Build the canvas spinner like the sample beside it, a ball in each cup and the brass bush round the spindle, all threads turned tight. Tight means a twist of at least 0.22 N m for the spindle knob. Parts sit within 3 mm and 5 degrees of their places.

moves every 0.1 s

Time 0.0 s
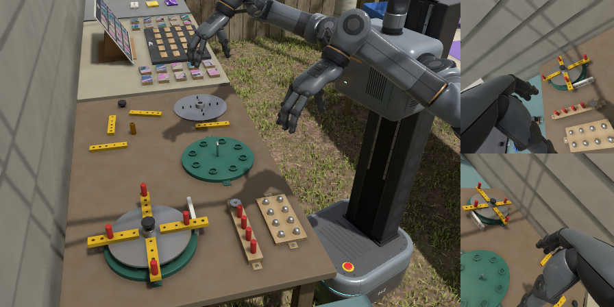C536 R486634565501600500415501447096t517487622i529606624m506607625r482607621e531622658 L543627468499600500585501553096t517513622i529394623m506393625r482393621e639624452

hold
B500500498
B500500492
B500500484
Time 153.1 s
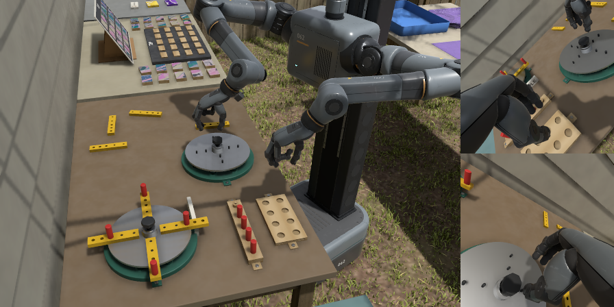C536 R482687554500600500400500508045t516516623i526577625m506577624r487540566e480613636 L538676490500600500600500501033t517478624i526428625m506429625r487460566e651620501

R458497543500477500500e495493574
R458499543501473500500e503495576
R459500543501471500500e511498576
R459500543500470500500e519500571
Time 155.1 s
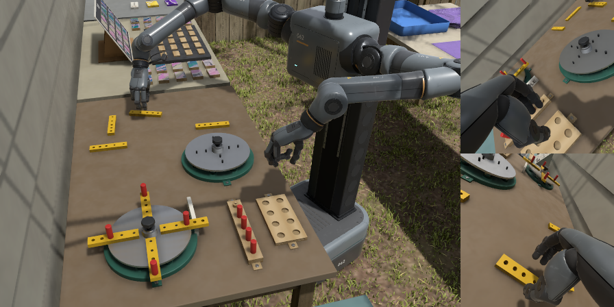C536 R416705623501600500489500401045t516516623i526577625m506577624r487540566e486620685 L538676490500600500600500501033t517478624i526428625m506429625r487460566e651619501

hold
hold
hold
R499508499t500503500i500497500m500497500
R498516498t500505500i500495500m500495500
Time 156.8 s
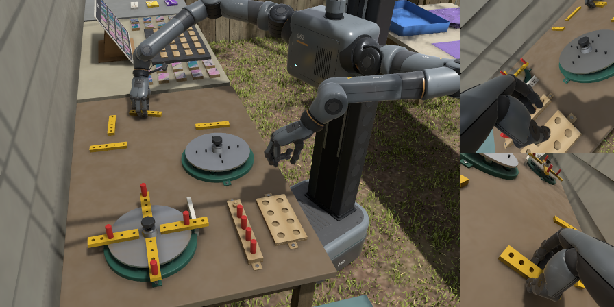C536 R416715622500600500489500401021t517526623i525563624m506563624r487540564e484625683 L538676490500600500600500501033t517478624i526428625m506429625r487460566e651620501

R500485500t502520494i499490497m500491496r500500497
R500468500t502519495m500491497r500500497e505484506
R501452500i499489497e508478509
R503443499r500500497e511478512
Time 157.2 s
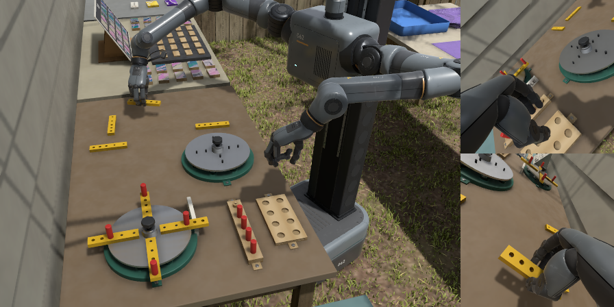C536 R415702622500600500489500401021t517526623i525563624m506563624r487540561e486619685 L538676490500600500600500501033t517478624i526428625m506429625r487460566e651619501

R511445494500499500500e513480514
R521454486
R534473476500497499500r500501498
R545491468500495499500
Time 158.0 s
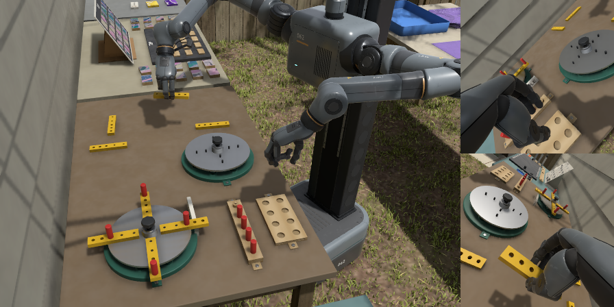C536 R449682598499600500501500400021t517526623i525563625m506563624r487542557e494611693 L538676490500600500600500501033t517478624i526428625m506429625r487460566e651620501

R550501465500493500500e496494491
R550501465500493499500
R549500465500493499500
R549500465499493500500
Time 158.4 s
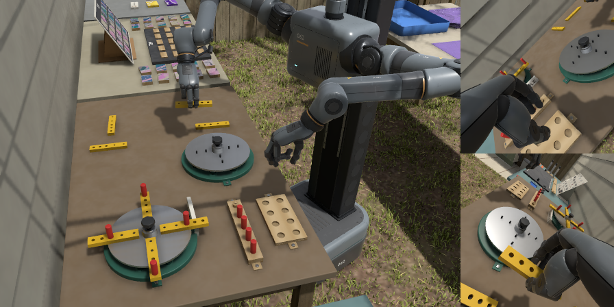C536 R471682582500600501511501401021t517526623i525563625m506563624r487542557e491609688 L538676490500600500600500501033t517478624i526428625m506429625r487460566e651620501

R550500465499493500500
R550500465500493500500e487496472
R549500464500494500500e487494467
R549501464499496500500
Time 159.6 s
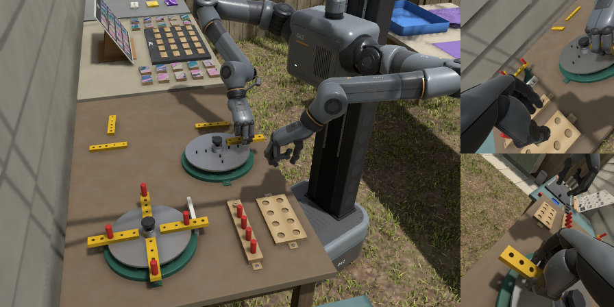C536 R514699551500600501524501403021t517526623i525563625m506563624r487542557e478617652 L538676490500600500600500501033t517478624i526428625m506429625r487460566e651619501

R500500500499500500500
R499500500
hold
hold
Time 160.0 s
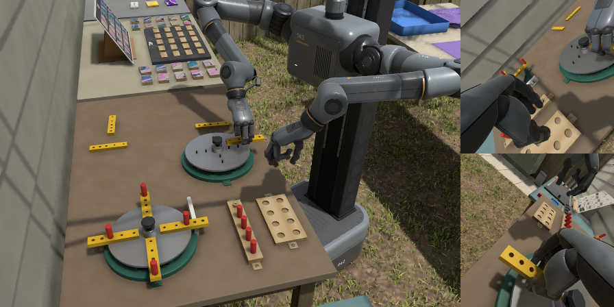C536 R513699551500600500524500403021t517526623i525563625m506563624r487542557e478618653 L538676490500600500600500501033t517478624i526428625m506429625r487460566e651619501

hold
R500501500t501519495r500501499
R499503500500499499500
R498505501
R497505501499499499500
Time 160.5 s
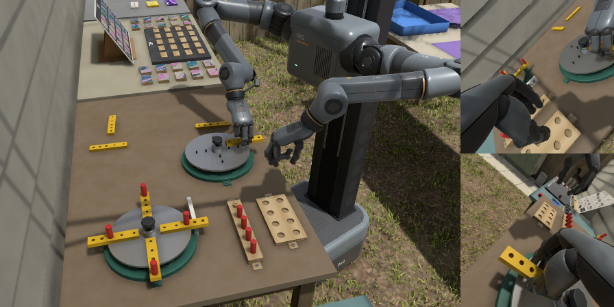C536 R513700551501600500525500403021t516526623i525563625m506563625r486543556e478618653 L538676490500600500600500501033t517478624i526428625m506429625r487460566e651619501

R498505501499499499500
R499505500
R500506500
R500506500
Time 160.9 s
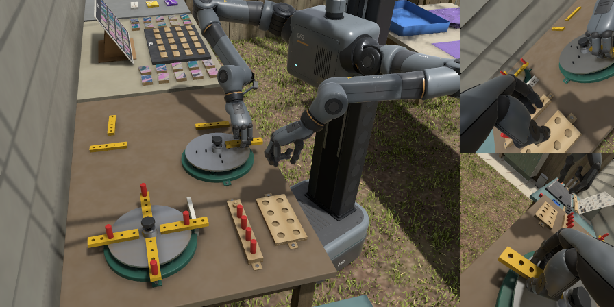C536 R513702551502600499526499403021t516526623i525563625m506563624r486543556e478620653 L538676490500600500600500501033t517478624i526428625m506429625r487460566e651619501

R499507500
R500505500
R500502500
hold
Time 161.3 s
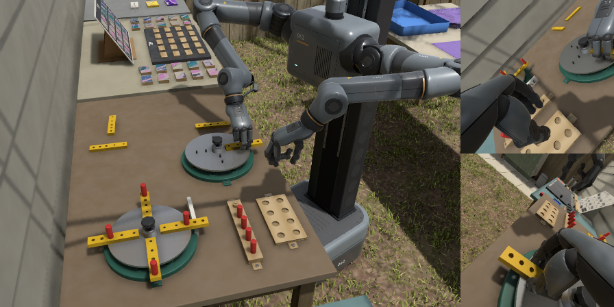C536 R513704551502600499526499403021t516526623i525563625m506563625r486543556e477621653 L538676490500600500600500501033t517478624i526428625m506429625r487460566e651619501

hold
R500501500t501513497i500493498m500494498
R499502500t500503500i500498500m500498500
Rt500499500i500501500m500501500
Rt500499500i500501500m500501500
Rt500498500i500502500m500502500
Rt500497500i500502500m500502500
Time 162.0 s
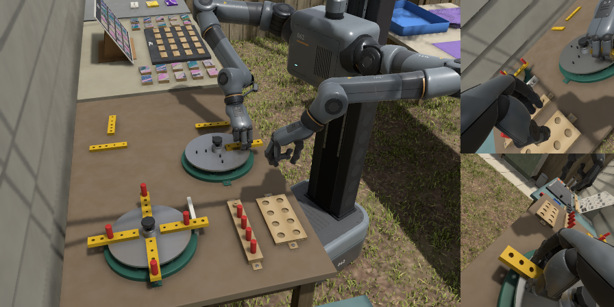C536 R513704551501600499526499403024t516524623i525565625m506565625r486543556e477621653 L538676490500600500600500501033t517478624i526428625m506429625r487460566e651619501

Rt500495500i500504500m500504500
hold
R500499500t499495500i500504499m500504499
R500495501t499495500
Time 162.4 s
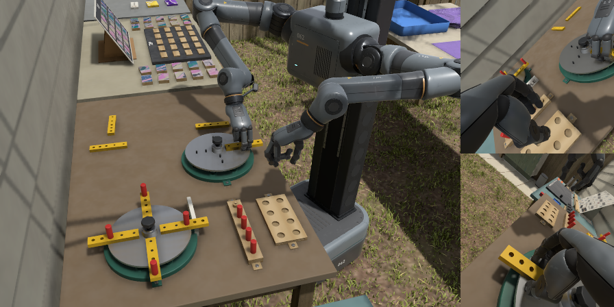C536 R513704551502600499526499403031t516521623i525569625m506569625r486543556e477621653 L538676490500600500600500501033t517478624i526428625m506429625r487460566e651619501

R500490500t500498500i500502500r500499501
R501484500t501503500m500501500r500499505
R500473500r500499505
R497462501t501504500r500499505
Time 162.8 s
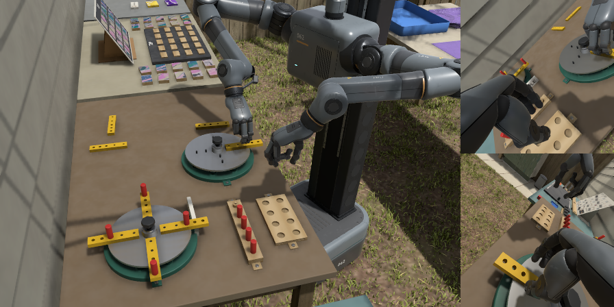C536 R512694551502600499526498403033t517522623i526571625m506571624r487542561e478616654 L538676490500600500600500501033t517478624i526428625m506429625r487460566e651619501

R488456504r500499505e510465513
R477457507r500499505e511470518
R465467510r500499504
R456479513501499500500
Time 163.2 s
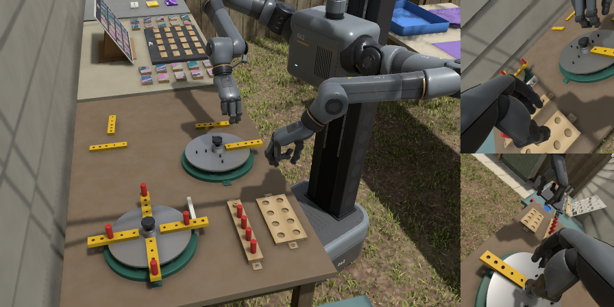C536 R500678554501600499526498403031t517523623i526571625m506571624r487540566e482605662 L538676490500600500600500501033t517478624i526428625m506429625r487460566e651620501

R451488514
R449494514
R448498514
R448500514501500501500e499507506
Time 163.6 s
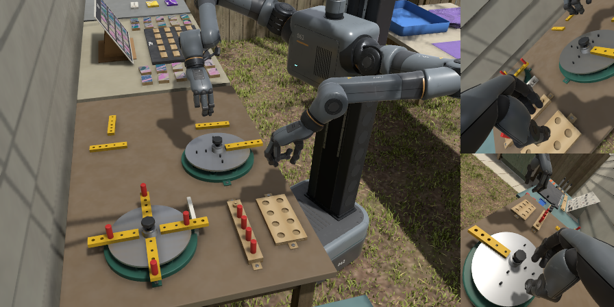C536 R477676561501600499527499404031t517523623i526571625m506571624r487540567e483608669 L538676490500600500600500501033t517478624i526428625m506429625r487460566e651619501

R449500514e499505503
R449500514e498506500
R449500514e497508497
R450500514e497507495
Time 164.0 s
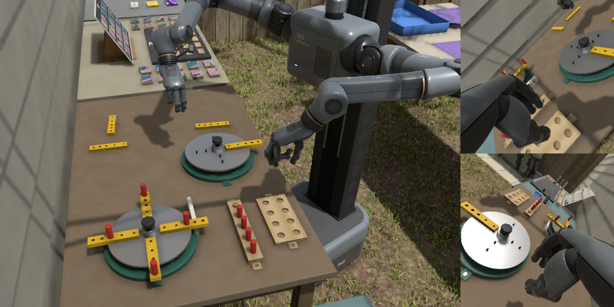C536 R457676567501600500526500404031t517523623i526571625m506571624r487540567e482611670 L538676490500600500600500501033t517478624i526428625m506429625r487460566e651619501

R459499511
R471500508
R485500504
hold
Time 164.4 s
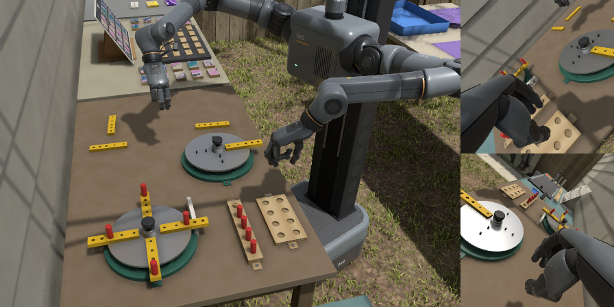C536 R444676570501600500526500404031t517523623i526571625m506571624r487540567e481613667 L538676490500600500600500501033t517478624i526428625m506429625r487460566e651619501

hold
hold
R500500501 L494500513500501500500t499502500i500499500m500498500
L486500528500503500500t499505500i500495500m500494500
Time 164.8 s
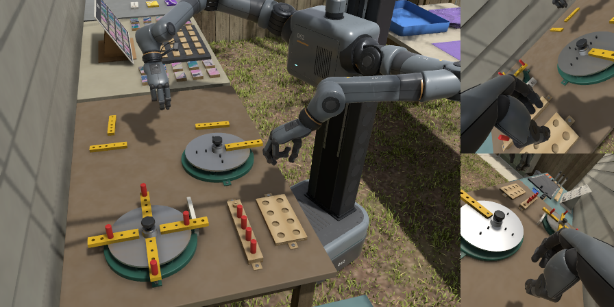C536 R444676571500600500526500404031t517523623i526571625m506571624r487540567e481613667 L536676494500600500600500500035t517479624i526427625m506428625r487460566e651621501

L480500540500507500500
L476500548500512500500
L474500551500515500500
L473500552500517500500
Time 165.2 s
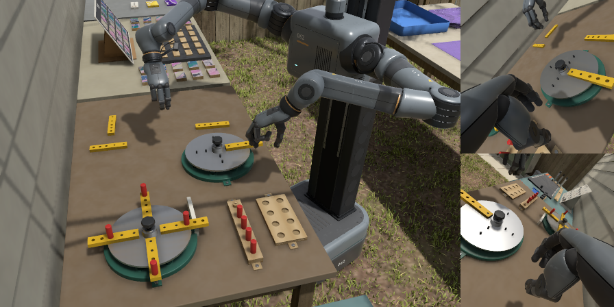C536 R444676571500600500526500404031t517523623i526571625m506571624r487540567e481613667 L527676512500600500599500484043t516483624i526423625m506423625r487460566e640637494

L473500552500519500500
L474499553501521500500
L474499552501522500500
L474500552500523501500
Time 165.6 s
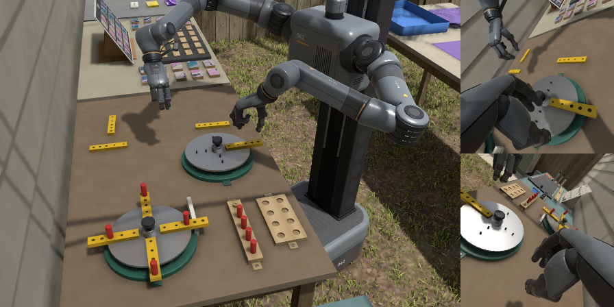C536 R444676571500600500526500404031t517523623i526571625m506571624r487540567e481613667 L514676539500600499587500451044t516483624i526423625m506423625r487460566e618648491

L474500552500523501500
L474500552501524500500
L474500552501524500500
L474500552501523501500
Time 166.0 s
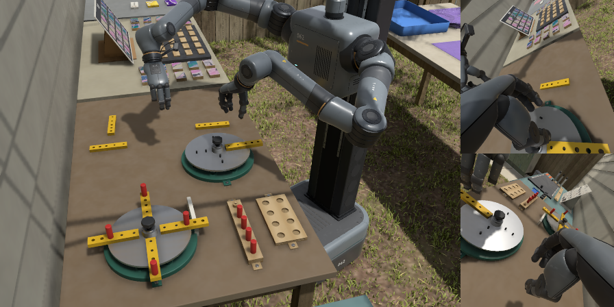C536 R444676571500600500526500404031t517523623i526571625m506571624r487540567e481613667 L504676559500600500567499426044t516483624i526423625m506423625r487460566e593653496

L474499552501522501500
L474500552500521500500
L474504552500520500500
L475509551501519501500
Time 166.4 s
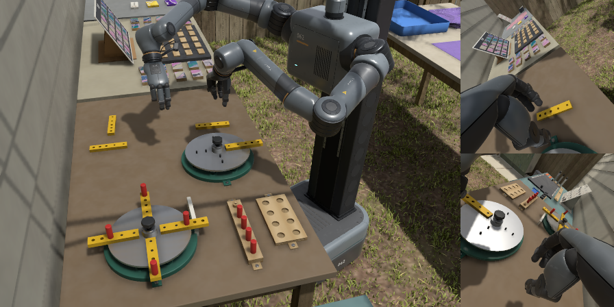C536 R444676571500600500526500404031t517523623i526571625m506571624r487540567e481613667 L492677585501600499535499406044t516483624i526423625m506423625r487460566e569652508

L477520546501517501500
L480531539501514501500
L487543526501510500500e485511525
L493548513500506501500
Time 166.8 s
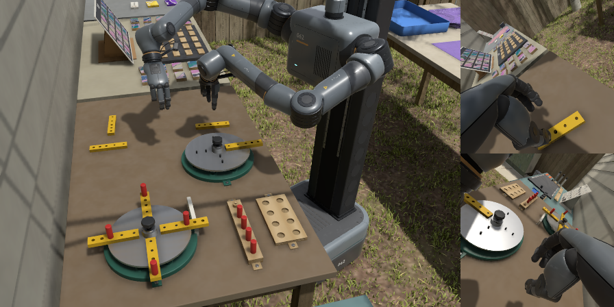C536 R444676571500600500526500404031t517523623i526571625m506571624r487540567e481613667 L484693600501600500516499401044t516483624i526423625m506423625r487460566e557655523

L498542504500503501500
L500530500
L500515499
hold
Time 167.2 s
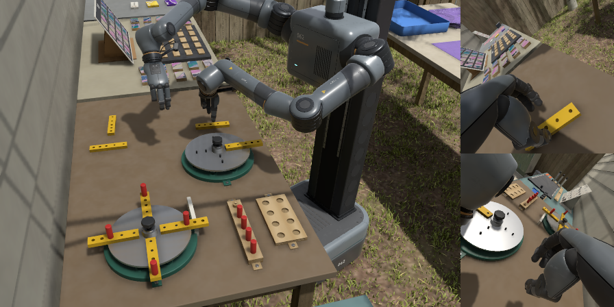C536 R444676571500600500526500404031t517523623i526571625m506571624r487540567e481613667 L484704601500600500514500401044t516483624i526423625m506423625r487460566e557660526

hold
hold
L501508498t500493500i499507499m500505500
L501516498500499500500
L501518499t500493500i499506500m500505500
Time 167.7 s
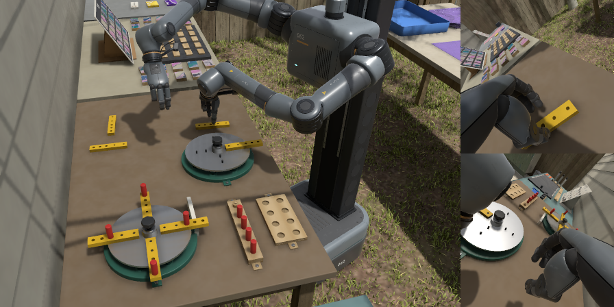C536 R444676571500600500526500404031t517523623i526571625m506571624r487540567e481613667 L484707600500600500515500401034t516478624i526428625m506427625r487460566e558662526

L501516500t500495500i500505500m500505500
L500512500t500495500i500505500m500505500
L500508500t500495500i499506500m500505500
L500504500t500501500i500505500m500505500
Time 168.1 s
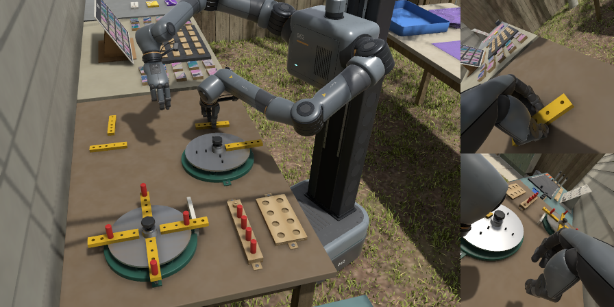C536 R444676571500600500526500404031t517523623i526571625m506571624r487540567e481613667 L484712600500600500515500401025t516474624i525433625m506432625r487460566e559664527

Li500500499m500505500
Lt501494498i500503499m500501499
Lt502484496i500505498m500502498r500500498
Lt502478494i499510498m500506497r500500497
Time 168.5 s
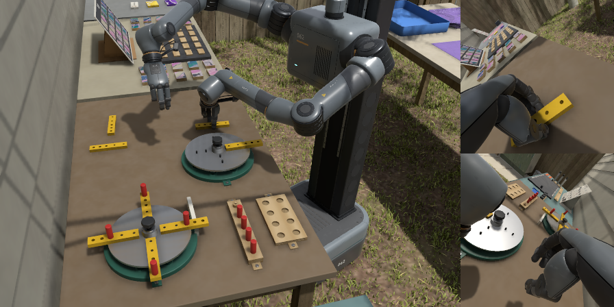C536 R444676571500600500526500404031t517523623i526571625m506571624r487540567e481613667 L484713600500600500515500401022t517473623i525435624m506434624r487460566e559664527

L500498500t502478494i499512497m500508497
L500484500t502480494m500509497r500500497
L500467500r500500497
L501451500500499500500
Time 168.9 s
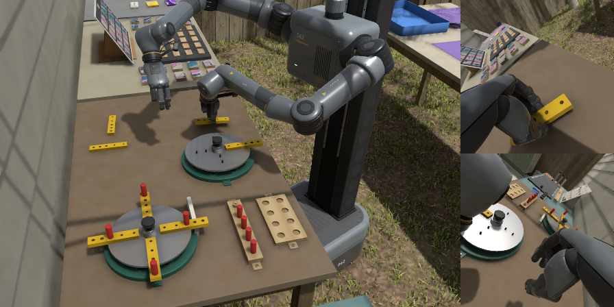C536 R444676571500600500526500404031t517523623i526571625m506571624r487540567e481613667 L484706600500600500515500401021t516471623i525435625m506434624r487460562e558662526

L501442498500497500500t503480494r500500497e495474489
L502445486500487500500
L504455472500476500500
L507474456500468500500r500499498
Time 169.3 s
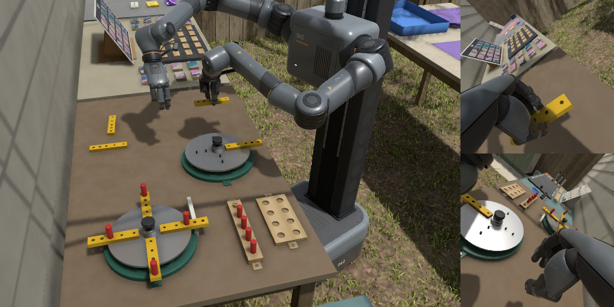C536 R444676571500600500526500404031t517523623i526571625m506571624r487540567e481613667 L485683594499600500535500406021t516471623i525435625m506434624r487460559e560652517

L509492446500464500500
L509500444501462499500
L508501447500461499500r500499499
L507501449499461499500
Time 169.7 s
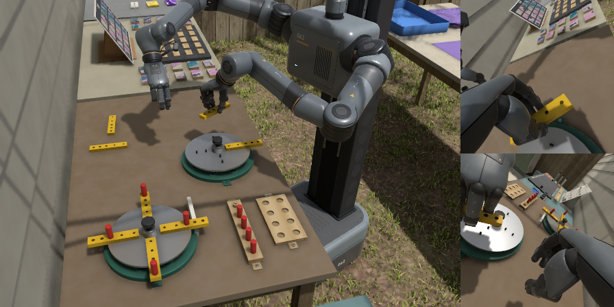C536 R444676570500600500526500404031t517523623i526571625m506571624r487540567e481613667 L489681570500600500580500440021t516471623i525435625m506434624r487458558e578654503

L508501449500461500500
L509501446500461500500
L509501443499462499500
L509501441499465499500
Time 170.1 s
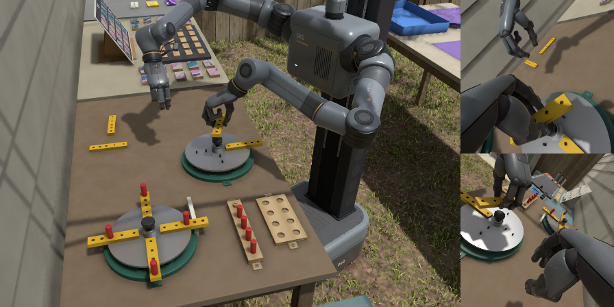C536 R444676571500600500526500404031t517523623i526571625m506571624r487540567e481613667 L492681546500600500600500495021t516471623i525435625m506434624r487458557e591655497

L508504441500470500500
L507519451500482500500
L505535465499493499500
L503537482499498499500
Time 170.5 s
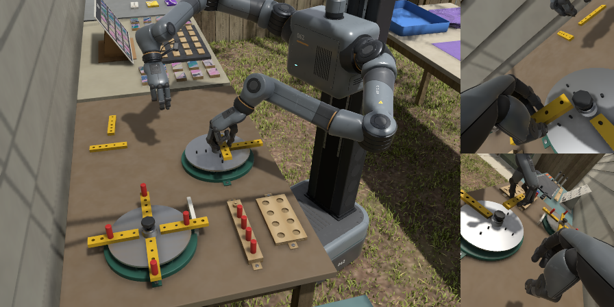C536 R444676571500600500526500404031t517523623i526571625m506571624r487540567e481613667 L495686527500600501597500524021t516471623i525435625m506434624r487458557e601657495

L501530494
L500516500
L500505501
hold
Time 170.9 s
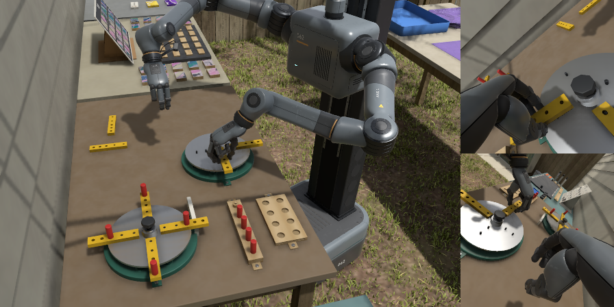C536 R444676571500600500526500404031t517523623i526571625m506571624r487540567e481613667 L495697524500600500597500525021t516471623i525435625m506434624r487458557e603660496

Lt504481494i499513496r500499499
L500500500500500501500
L500502501
L501504501501499502500
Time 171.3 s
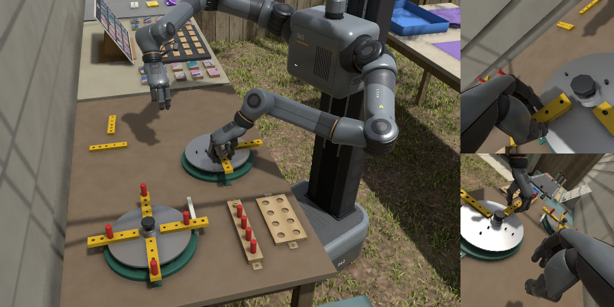C536 R444676571500600500526500404031t517523623i526571625m506571624r487540567e481613667 L495697524499600500597500525021t517472624i525435625m506435624r486457556e603661496

L501505502502499502500
L501505501502499502500
L501505501501500502500
L501505501
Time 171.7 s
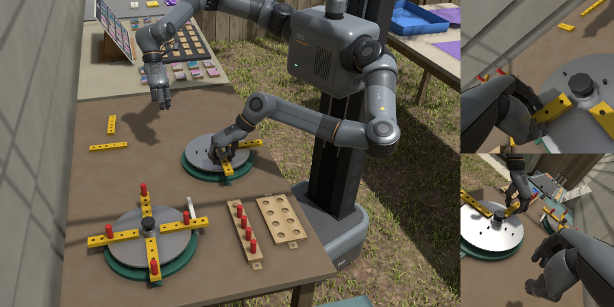C536 R444676571500600500526500404031t517523623i526571625m506571624r487540567e481613667 L495699524496600503597503526021t517472624i525435625m506435624r486457556e606663496

L500506500
L500506500
L500506500
L500504500
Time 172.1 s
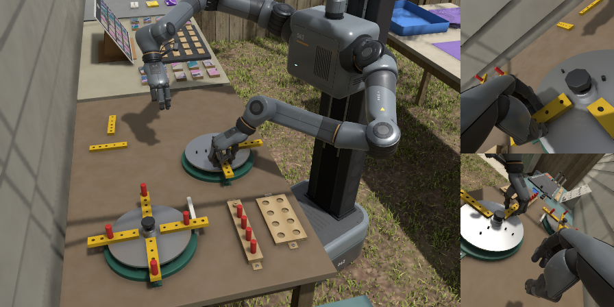C536 R444676571500600500526500404031t517523623i526571625m506571624r487540567e481613667 L495702524496600503597503525021t517472624i525435625m506435624r486457556e606664497

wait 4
L500500501
hold
hold
hold
L500501500t501489497i499507498m500504499
L500502500t500499500i500501500m500501500
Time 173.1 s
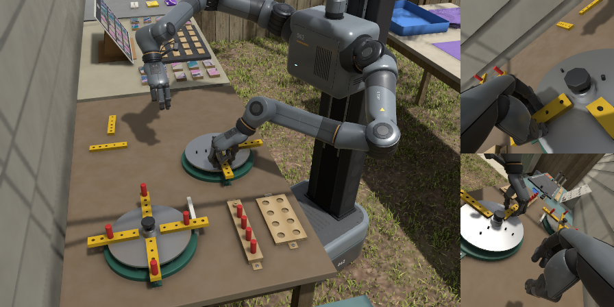C536 R444676571500600500526500404031t517523623i526571625m506571624r487540567e481613667 L495703525496600503597503525021t517472624i525435625m506435624r486457556e606664497

Lt500501500i500499500m500499500
Lt500501500i500498500m500498500
Lt500502500i500498500m500498500
Lt500503500i500498500m500498500
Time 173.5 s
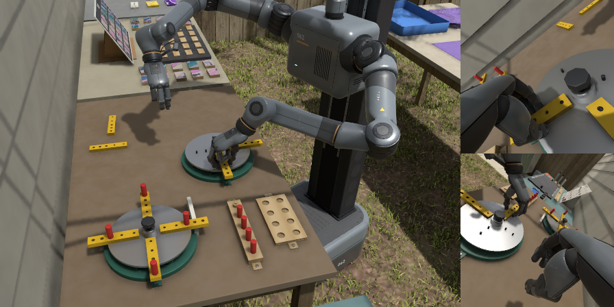C536 R444676571500600500526500404031t517523623i526571625m506571624r487540567e481613667 L495703525496600503597503525024t516473624i525432625m506432625r486457556e606664497

Lt500505500i500497500m500497500
L500501500t500506500
L500498501m500499500
L500494500t500504501
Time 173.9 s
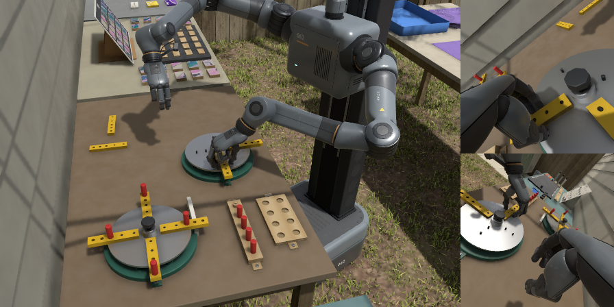C536 R444676571500600500526500404031t517523623i526571625m506571624r487540567e481613667 L495703525496600503597503525032t516478623i526429625m506429625r486457556e606664497

L500489500t500501501r500501502
L501485500t500499500r500502506
L500473500499500499500t500498500r500503506
L500461501r500502506e490480494
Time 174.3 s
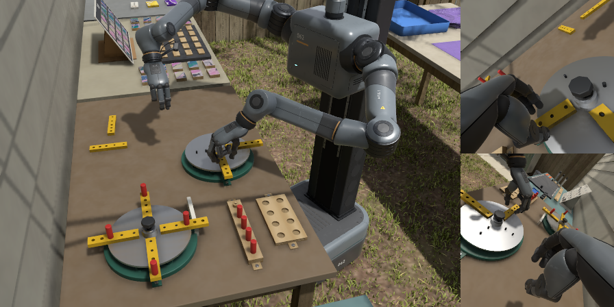C536 R444676571500600500526500404031t517523623i526571625m506571624r487540567e481613667 L495695525497600502597503525033t516478624i526429625m506430625r487459561e605661496

L499453506499500498500r500501505
R500500500 L499453512499500497500
L499467519499500498500
L500485522499500499500r500500501
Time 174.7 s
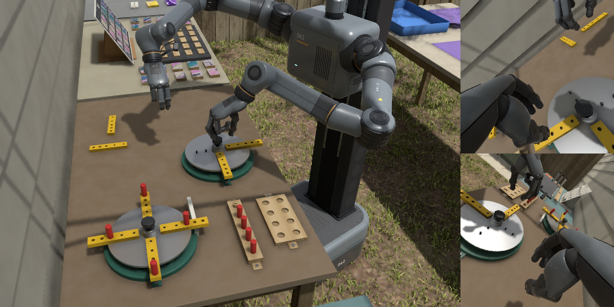C536 R444676571500600500526500404031t517523623i526571625m506571624r487540567e481613667 L495677530499600501597500526032t516478624i526429625m506430625r487460566e598653495

L500496515
hold
hold
hold
